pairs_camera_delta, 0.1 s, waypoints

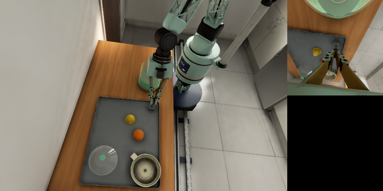R 57 24 922, -12 82 57, 99 9 7, 9. Base. Camera 903, 10 -52 -85

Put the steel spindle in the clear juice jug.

position x=+3 y=-14 z=-24 rotation rx=-0.2 ry=+0.4 rz=-0.2 grip=-3 | base forward=+0 left=+0 turn_left=+0.0
